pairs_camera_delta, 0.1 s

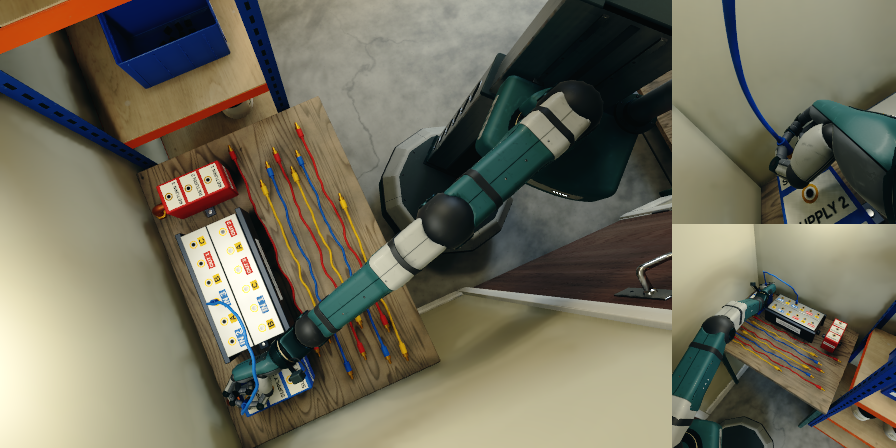R -198 399 866, -18 96 20, -98 -19 3, 1, tips 19 35 105, 19 56 108, 6 45 63. Base. Camera 1032, -1 -12 -99

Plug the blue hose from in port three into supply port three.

position x=+3 y=-1 z=+4 rotation rx=-0.1 ry=+0.0 rz=+0.0 grip=-1 thumb thumb_x=+3 thumb_y=+23 thumb_z=-12 index index_x=+6 index_y=-24 index_z=-22 middle middle_x=+0 middle_y=+0 middle_z=+0 | base forward=+0 left=+0 turn_left=+0.0
